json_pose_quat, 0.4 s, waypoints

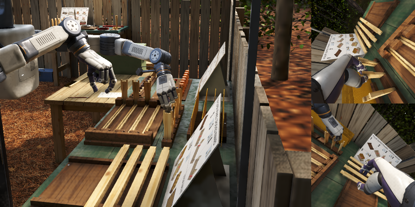R 502 -219 256, 0 0 -100, 100 -5 0, 28, tips 15 25 124, 24 68 126, 6 68 125, -10 40 66, -21 39 59. L 714 1 116, 34 -1 -94, 3 100 0, 4, tips 15 -35 124, 23 -54 126, 6 -54 125, -10 -40 60, -21 -39 54. Base. Camera 858 -1440 603, -13 94 -30, 99 14 0
{"right": {"position": [0.502, -0.219, 0.256], "rotation": [0.000, 0.723, 0.691, -0.002], "gripper": 0.028, "thumb": [0.015, 0.025, 0.124], "index": [0.024, 0.068, 0.126], "middle": [0.006, 0.068, 0.125], "ring": [-0.010, 0.040, 0.066], "little": [-0.021, 0.039, 0.059]}, "left": {"position": [0.714, 0.001, 0.116], "rotation": [0.173, 0.014, 0.985, -0.005], "gripper": 0.004, "thumb": [0.015, -0.035, 0.124], "index": [0.023, -0.054, 0.126], "middle": [0.006, -0.054, 0.125], "ring": [-0.010, -0.040, 0.060], "little": [-0.021, -0.039, 0.054]}, "base": [0.000, 0.000, 0.000]}

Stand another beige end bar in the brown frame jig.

{"right": {"middle": [0.006, 0.069, 0.125]}, "left": {"position": [0.710, 0.002, 0.150], "gripper": 0.000, "thumb": [0.017, -0.056, 0.116], "index": [0.021, -0.042, 0.121], "middle": [0.005, -0.044, 0.120], "ring": [-0.010, -0.040, 0.061], "little": [-0.020, -0.038, 0.054]}}
